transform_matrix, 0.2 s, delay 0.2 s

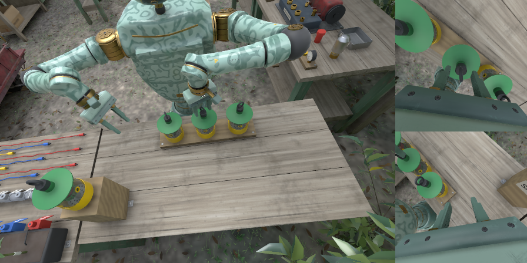R 432 -201 1059, 23 41 -88, 87 -50 0, 46. L 376 101 1007, 0 0 -100, 40 -92 0, 48. Base. Camera 814 117 1581, -51 -7 -86, 8 99 -12
right matrix: 0.442 0.867 0.231 0.432 0.764 -0.499 0.409 -0.201 0.470 -0.004 -0.883 1.059; gripper: 0.046
left matrix: 0.916 0.400 -0.005 0.376 0.400 -0.916 -0.004 0.101 -0.006 0.002 -1.000 1.007; gripper: 0.048
base: 0.000 0.000 0.000

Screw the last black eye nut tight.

right matrix: 0.442 0.867 0.231 0.432 0.763 -0.499 0.410 -0.201 0.471 -0.005 -0.882 1.059
left matrix: 0.247 0.969 -0.002 0.376 0.969 -0.247 0.003 0.101 0.002 -0.002 -1.000 1.007
